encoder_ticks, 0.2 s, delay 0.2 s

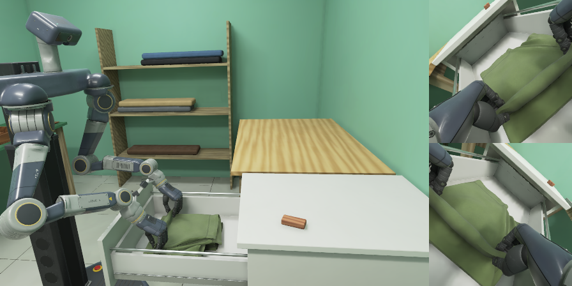R joints 64 43 -127 97 1 -50 67, 405 -114 62, -2 4 -100, 99 16 -2, 4, tips 15 30 125, 21 49 125, 3 49 126, -13 47 122, -28 49 109. L joints 48 -18 -49 97 -5 -49 -10, 404 102 61, -2 -4 -100, -99 14 2, 4, tips 18 -31 125, 22 -52 126, 2 -48 126, -13 -47 122, -28 -49 109. Torso joints 539. Base. Camera 763 -996 747, -14 94 -30, 99 13 -4
2782,2535,609,3154,2064,1478,2810,4,15,30,125,21,49,125,3,49,126,-13,47,122,-28,49,109,2590,1838,1495,3150,1986,1488,1932,4,18,-31,125,22,-52,126,2,-48,126,-13,-47,122,-28,-49,109,539,0,0,2048

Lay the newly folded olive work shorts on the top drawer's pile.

2766,2542,614,3146,2125,1467,2791,0,19,64,110,19,30,116,5,39,120,-13,48,122,-28,49,109,2596,1844,1488,3142,1983,1448,1944,0,19,-65,111,19,-31,116,5,-38,120,-13,-47,122,-27,-49,109,539,0,0,2048
